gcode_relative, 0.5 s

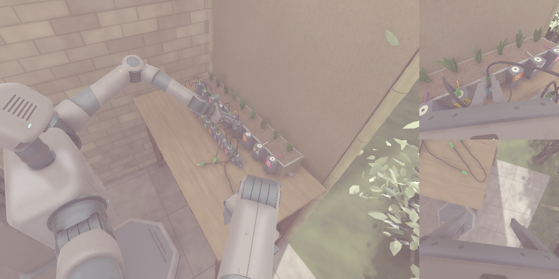R 406 -446 259, 0 0 -100, 0 -100 0, 128. L 834 61 118, 73 -35 -58, -43 -90 0, 12. Base. Camera 219 -554 885, 40 56 -73, 81 -59 -1

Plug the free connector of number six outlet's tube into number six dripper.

T1 G91 G1 X-0.3 Y0.1 Z0.2
T2 G91 G1 X-1.6 Y0.3 Z6.7 A-0.5 B-0.9 C0.0 S30.4
